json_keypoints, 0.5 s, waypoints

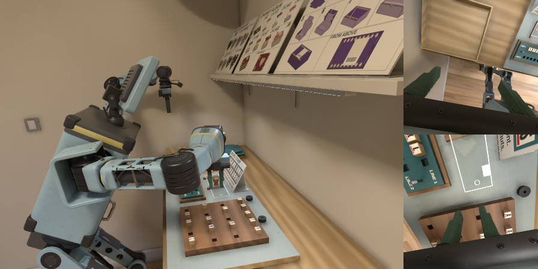R 502 -154 107, -1 1 -100, 100 -3 -1, 32. L 358 394 352, 0 0 -100, 0 -100 0, 110. Base. Camera 326 -1093 554, 14 96 -24, 98 -16 -8
{"right": {"points": [502.2, -155.0, 226.6, 475.7, -153.7, 106.8, 527.4, -155.0, 106.5]}, "left": {"points": [358.0, 394.2, 471.7, 358.0, 329.1, 351.7, 358.0, 459.1, 351.6]}, "base": [0.0, 0.0, 0.000]}

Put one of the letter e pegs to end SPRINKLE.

{"right": {"points": [574.4, -293.6, 210.4, 548.2, -292.8, 90.5, 599.9, -294.0, 90.3]}, "left": {"points": [357.9, 394.1, 471.9, 357.9, 329.0, 351.9, 357.9, 459.0, 351.8]}, "base": [0.0, -0.1, 0.000]}
